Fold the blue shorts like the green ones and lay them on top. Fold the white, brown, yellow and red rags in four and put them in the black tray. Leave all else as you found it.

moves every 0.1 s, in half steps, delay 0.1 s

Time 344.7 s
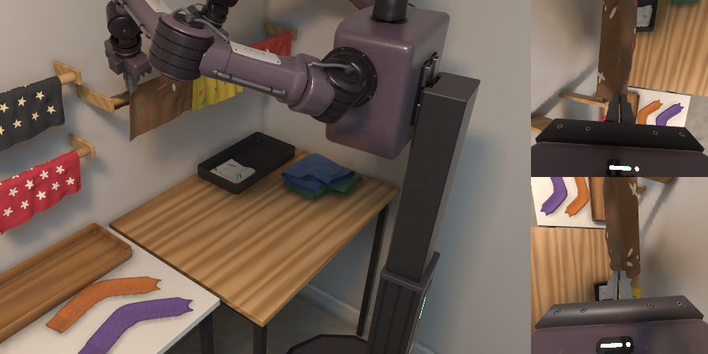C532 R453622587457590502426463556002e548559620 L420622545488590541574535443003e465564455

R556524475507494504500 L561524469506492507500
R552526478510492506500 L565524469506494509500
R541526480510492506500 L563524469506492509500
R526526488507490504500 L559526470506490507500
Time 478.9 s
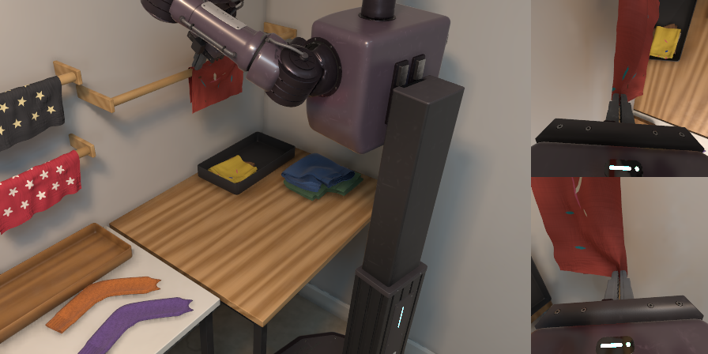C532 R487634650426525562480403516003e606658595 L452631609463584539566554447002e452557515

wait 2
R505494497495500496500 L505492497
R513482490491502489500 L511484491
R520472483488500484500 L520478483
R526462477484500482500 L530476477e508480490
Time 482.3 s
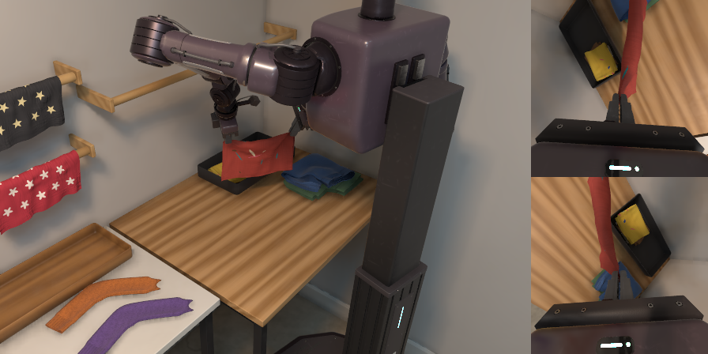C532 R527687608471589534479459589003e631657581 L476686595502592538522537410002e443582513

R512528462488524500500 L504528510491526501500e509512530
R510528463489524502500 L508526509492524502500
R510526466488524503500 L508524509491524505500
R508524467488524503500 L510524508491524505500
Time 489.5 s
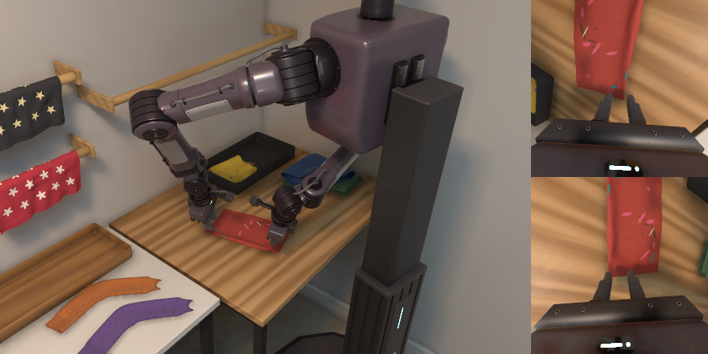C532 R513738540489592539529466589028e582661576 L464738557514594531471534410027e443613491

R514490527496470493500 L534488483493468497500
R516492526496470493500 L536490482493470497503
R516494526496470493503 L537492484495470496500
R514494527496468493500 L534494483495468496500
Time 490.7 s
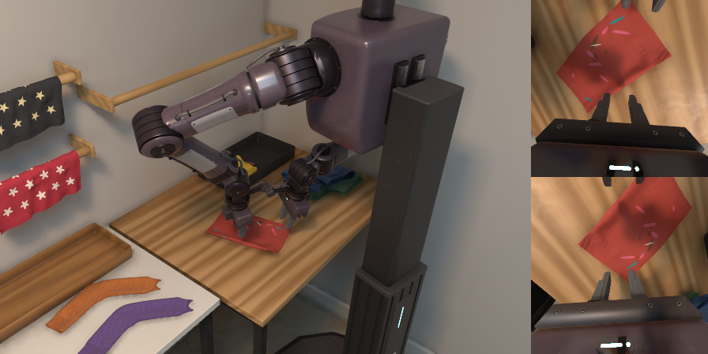C532 R522736558483597518458476587031e606660591 L487736546502597524541521412033e446619483

R514504522496470493500 L540504485495470496500
R514504522496470493500 L540504485495468496500
R510506520496470493500 L538504486495468496500
R508508516496470493500 L539506488493470497500e511524514
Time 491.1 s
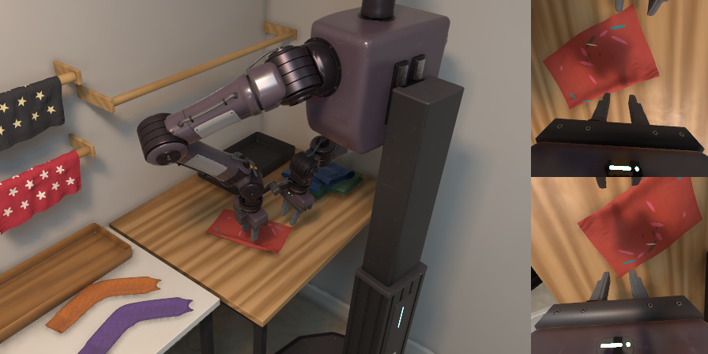C532 R524737563485598511437482576034e612660589 L495737543499598520562516423033e448624484

R504508514496470493500 L540510492493470497500e512526519
R505512511496470493500 L540514492495468496500e517530516
R504518510496470493500 L542516495496468498500
R501522509496470493500 L543520497494470499500
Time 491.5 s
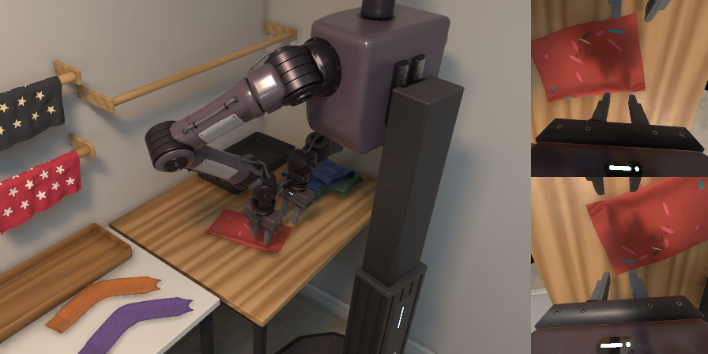C532 R525740566488599505420488559034e612661588 L503740541498599516579511440033e451630487

R501524509496472493500 L539524499493472497500
R501522506497476495500 L536522501495476496500
R499516503498482497500 L527518502498482497500
R500512500499488498500 L519512500499488498500
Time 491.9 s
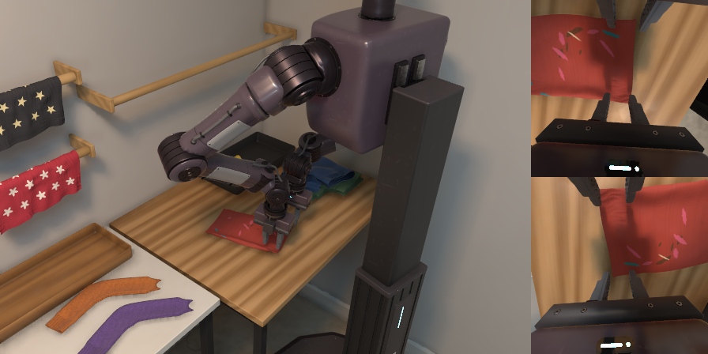C532 R525745568492600500410493542034e608661588 L511745541497599511590507457033e457638490

R502506499499494498500 L512506500500494500500
hold
hold
L502498499
hold
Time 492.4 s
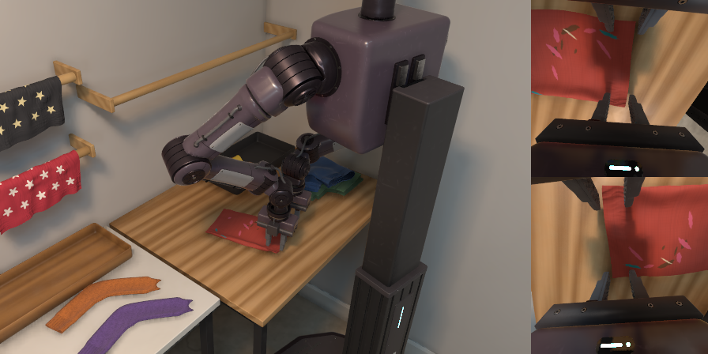C532 R525746568494600499408495539034e606661589 L513746541497599511592507461033e459640490

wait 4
R500508500 L501510497
R500518500 L501518494
R500520500 L503520493
R501516502 L502518496
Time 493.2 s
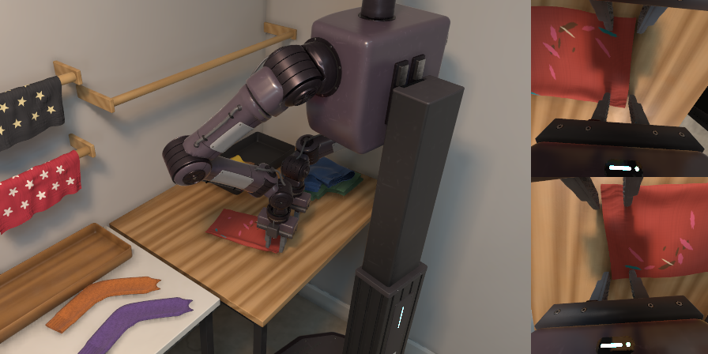C532 R524748568494600499408495539034e605661589 L513748541497599511592507461033e459641491

R501510502 L503510498
R503506501 L502506496
hold
hold
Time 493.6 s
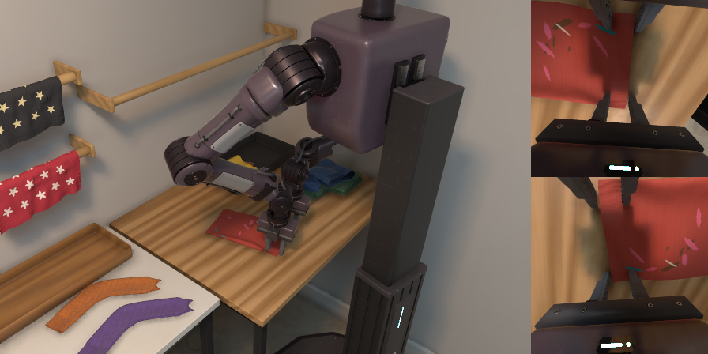C532 R524751568494600499408495539034e604661589 L513750540497599511592507461033e460641491

R502502499501500502490 L501504497498500501495
R502502499501500502490
R502502499500500500490
hold
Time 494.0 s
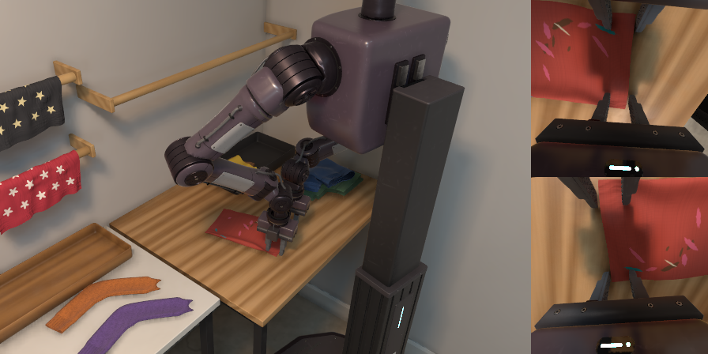C532 R524751568493600499408494539034e604661589 L513750540497599511592507461033e460642491

L499504498
R501502502500500500504
R501502502500500500497 L499504498500498500493
R501502502 L497504499
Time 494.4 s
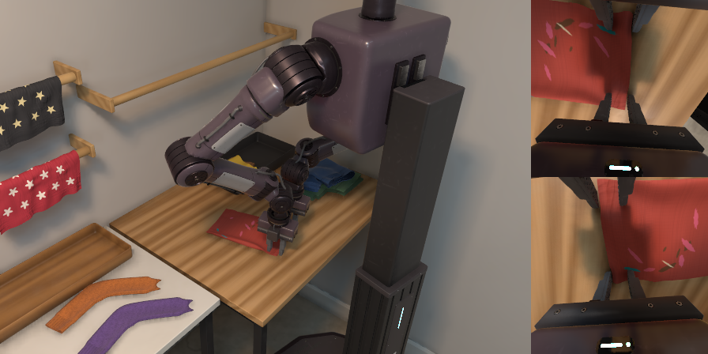C532 R524751568494600499408495538028e604661589 L514750540497599511592507460028e460642491

R498502501501500502490 L492504502501500502495
R495502503 L489504502
R496502505500500500492 L489504502501500502495
R497502502 L490504504
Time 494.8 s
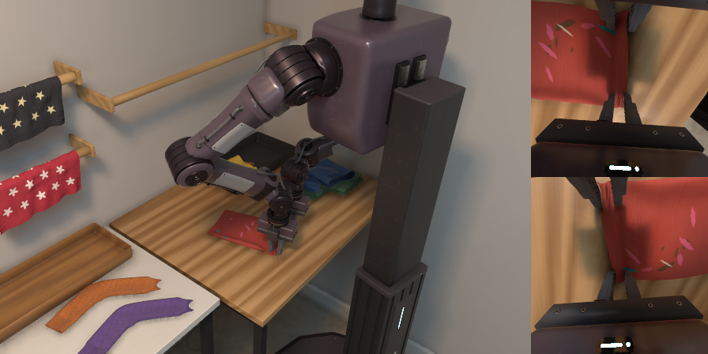C532 R523751568493600499408494538018e603661589 L513750540498599511592506461017e460641491

R498502501 L494504501
R498502501500500500503 L494504501
R498502501 L494504501
R498502501
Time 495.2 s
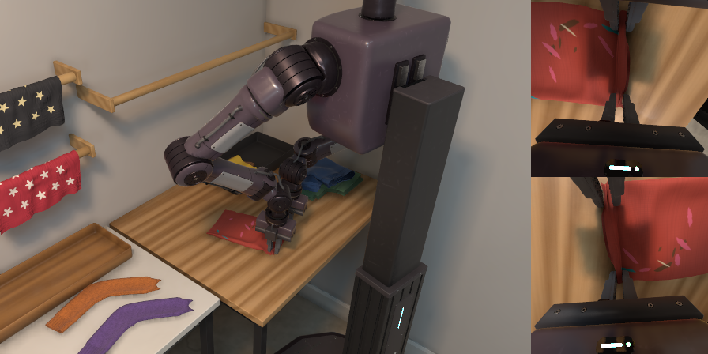C532 R522751569493600499408494538011e602661589 L512750541497599511592507461012e460641491

L496504500
hold
hold
hold
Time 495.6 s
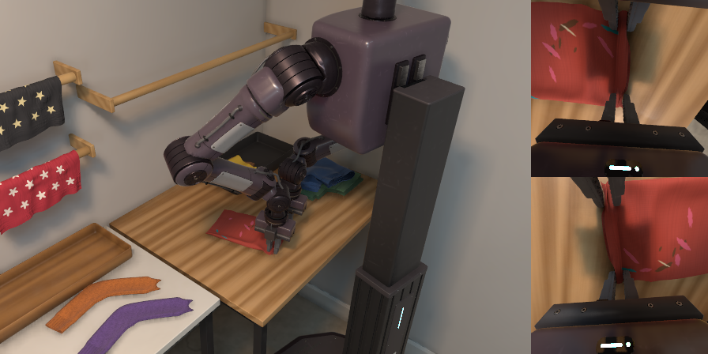C532 R522751569493600499408494538013e602661589 L512750541497599511592507461012e459641491

R500502500500500500493 L496504500500500500494
R497502502500500500493 L493504500500500500494
R497502502500500500493 L494504501500500500494
L496504500
hold
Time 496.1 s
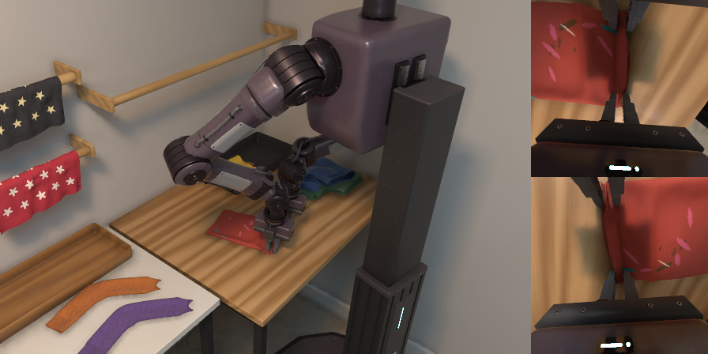C532 R521751569493600499408494538013e602661589 L511750541498599511592506460012e459641491

L501504497
R504498500 L501500497
R504492500 L499494498
R500482500 L497484499e493492504
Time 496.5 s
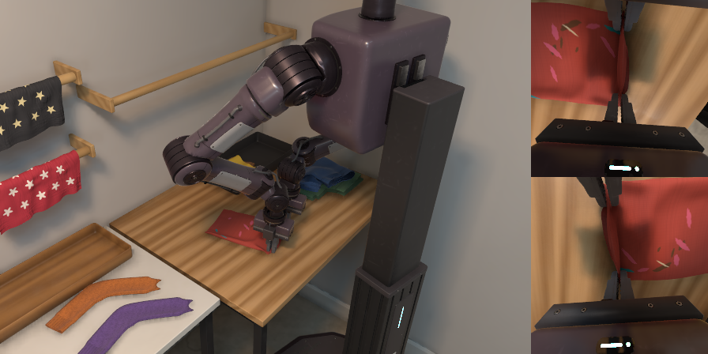C532 R521750569493600499408494538004e602661589 L511750541498599511592506460005e459641491

R497474499 L496476500
R496468500 L496468500
R497466502 L496466500
R498478501 L498478501
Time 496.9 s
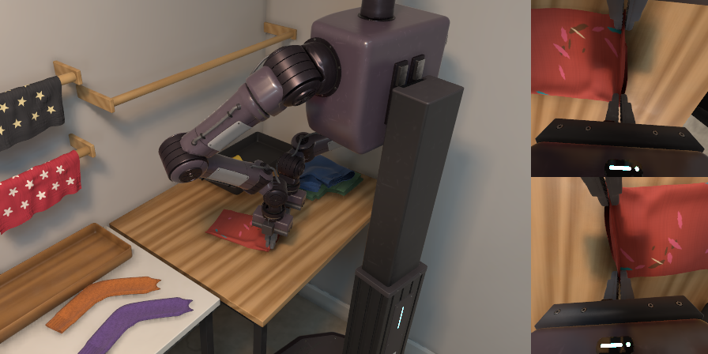C532 R520745569493600499408494538004e602661588 L509745542498599511592506461003e457638490

hold
hold
R503500501
hold
hold
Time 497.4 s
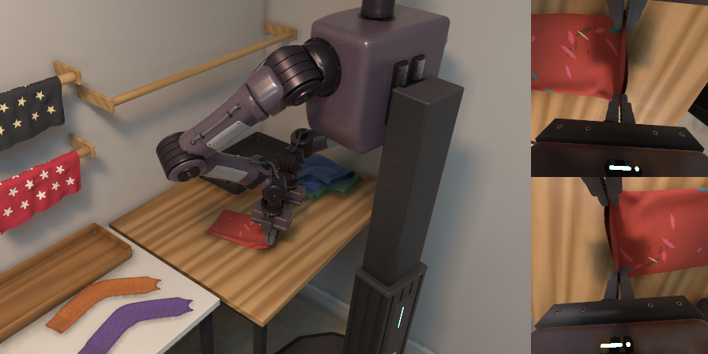C532 R520743570493600499408494538004e603661588 L509742542498599511592506461003e456637489

hold
L503500498
hold
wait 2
R494488506501500502500 L491488505500498504500
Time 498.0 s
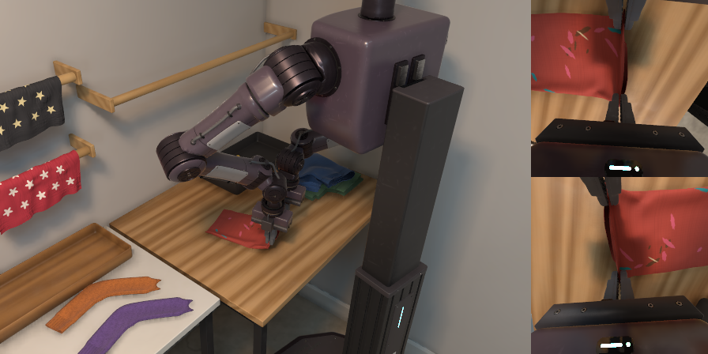C532 R520743570493600499408494538004e603661588 L509743542498599511592506461003e456637489

R481474512501500506500 L481474512501498506500
R468460517504500510500 L470460516502498508500
R461450521505500511500 L461452521505498511500
R457446522505500511500 L458448523505498511500
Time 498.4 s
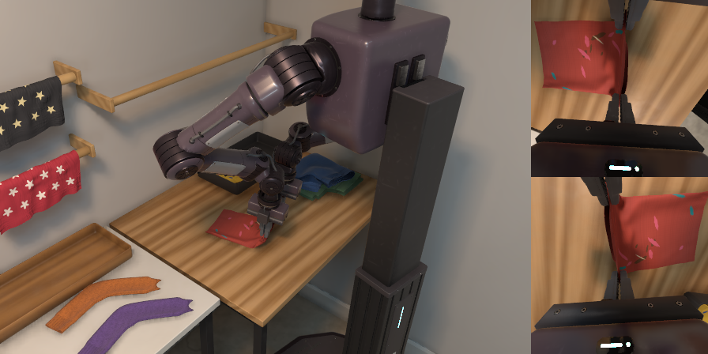C532 R515736573488599501408489538004e602661588 L504736545492599513592512462003e455636488

R460446522505500511500 L458446523503498512500
R461444524506498513500 L459444525503498512500e488484507
R464444525506498513500 L462444526505498511500e488482512
R465444526505500511500 L463444528505500511500
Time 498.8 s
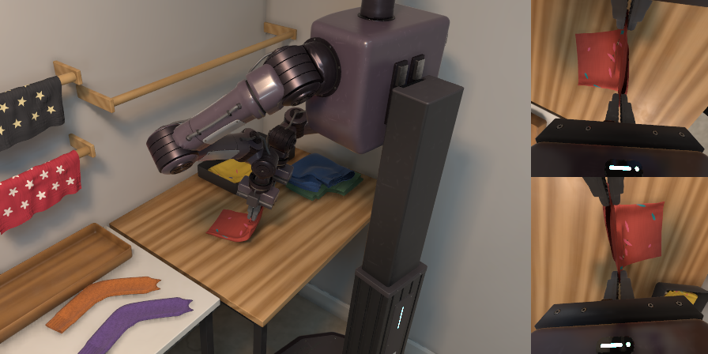C532 R505724578479598505409479537004e599661589 L494724550484597516591521464003e452632488

R467442527504502510500 L465444526505502511500
R467440527504502510500 L466442528505502511500
R467438527504502510500 L466440528505502511500
R468438529505502509500 L467438527504502510500
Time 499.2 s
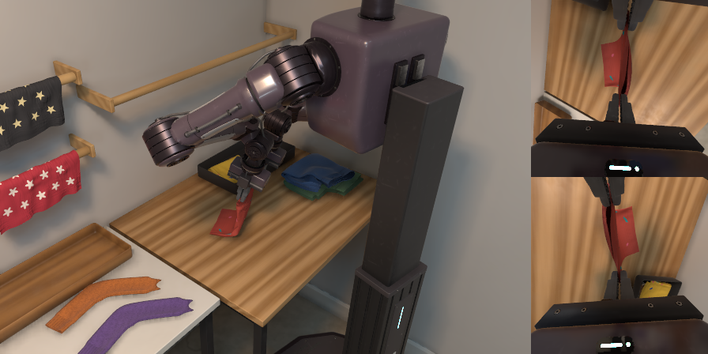C532 R497711584472596508412471537004e595661588 L486711557476595520588530464003e450628490

R467438527506504510500 L467438527504502510500e485472528
R467438527505504511500e469500484 L467438527504502510500e478454537
R469440526504502510500e468504471 L468440529504504510500e476444538
R472442524505502509500e468502471 L467442527504504510500e478442532
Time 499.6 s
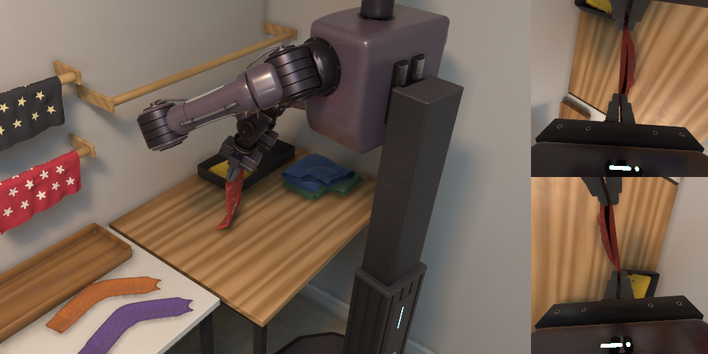C532 R489698591465593511415463538004e589661585 L478697563470593524585537463003e447622495

R472444524505504509500e473498479 L469444526504502510500e482440528
R475448525504504510500e476496491 L470448528504502510500e484440524
R477450528504504510500 L471450532505504509500e489442521
R485450540505508509500 L478452544505508509500e493442528
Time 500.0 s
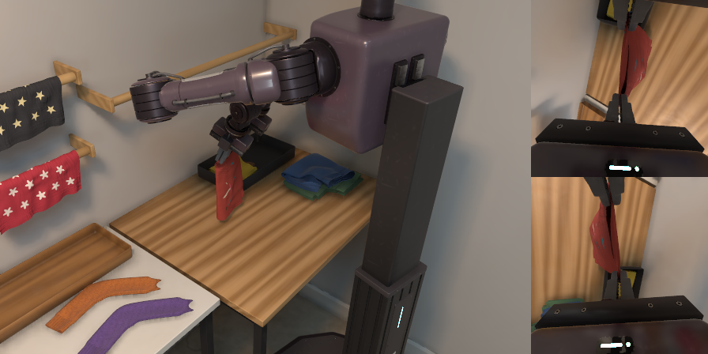C532 R483686596459590515419457539004e582661579 L470686569465589528582544462003e443609502

R495452553505510509500 L485452556504510510500e497438544
R504454561505510509500 L494454567504510510500e504442556
R512460565505510509500e501498506 L505460572505510509500e511442559
R521472565505510509500e515502517 L511474568504510507500e516446561
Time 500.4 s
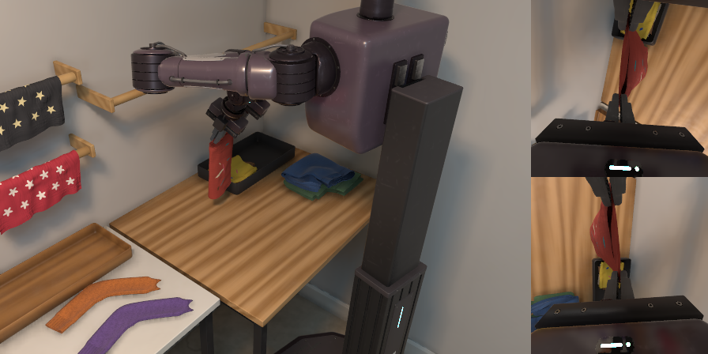C532 R481676608455587521424450543004e578659580 L467676583461586533576550458003e442595511

R527484559505510509500e524500532 L515484563504510507500e523452561
R527490556504508510500e532496537 L521490560504508507500e528464560
R532496556502508508500e535496537 L523494561504508507500e527486556
R536496558504508507500e536496536 L527496563504508507500e528502553
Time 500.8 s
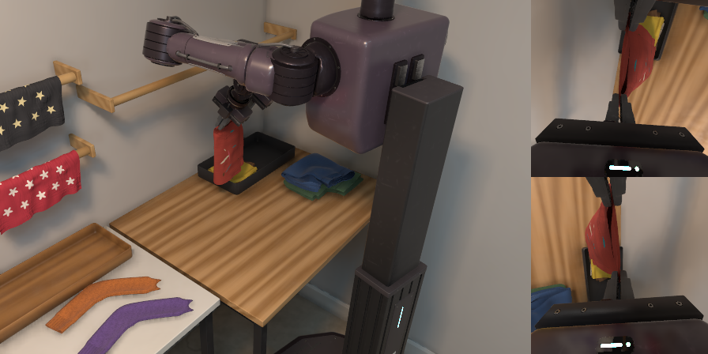C532 R486673622452583527431445546004e583660584 L470673597459583539570555455003e447585524

R537496560504506507500e540496534 L530498564504508507500e530506552
R540498562504506507500e543494532 L534498566506506506500e534508552
R544498560503506505500e544492529 L537498564506506506500e537508552
R543498555503506505500e541492524 L540498558503506505500
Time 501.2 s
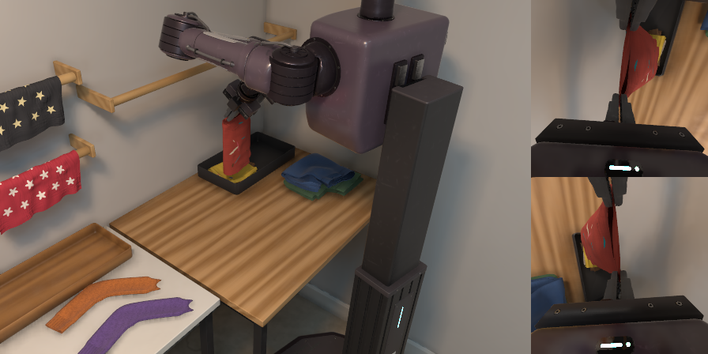C532 R495673636449580532436440548004e593660590 L476673612458579544565560453003e454585536

R539498549503506505500 L538496550503506505500
R529498536502504503500 L529498536
R519496523502502503500 L518498522503504501500
R510498508 L508498509
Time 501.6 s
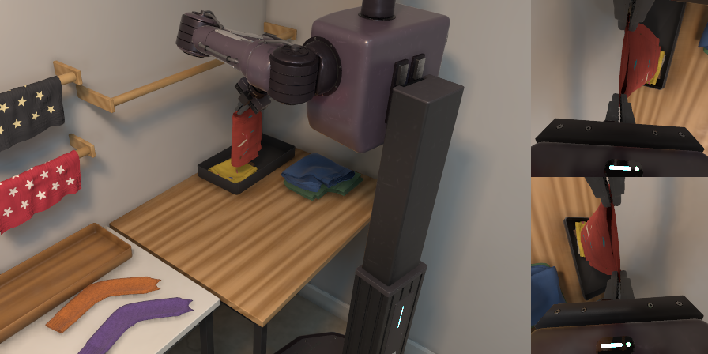C532 R502673646448578535439437549004e601659594 L484673623457577546561563452003e462587546

hold
hold
hold
hold
